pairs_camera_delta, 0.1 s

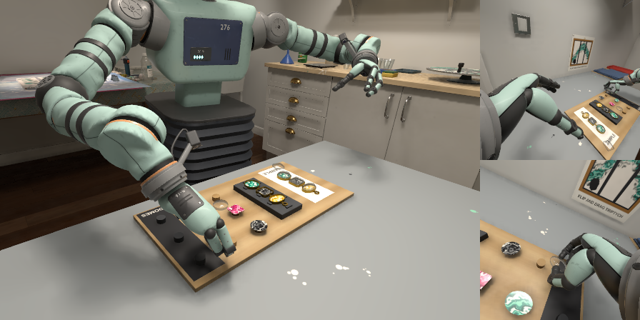R -29 130 427, 30 75 59, 58 35 -74, 9, tips 15 23 91, 15 54 92, 5 37 57. L 273 -174 693, -69 71 -16, -46 -26 85, 81, tips 13 10 103, 18 -89 104, 3 -89 105. Camera 316, 4 -91 -40

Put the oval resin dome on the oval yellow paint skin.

R: position x=+19 y=-24 z=+17 rotation rx=+0.1 ry=-2.1 rz=-1.4 grip=-9 thumb thumb_x=+1 thumb_y=+7 thumb_z=-3 index index_x=+1 index_y=-8 index_z=-3 middle middle_x=+0 middle_y=+0 middle_z=-2 | L: position x=+0 y=+0 z=+0
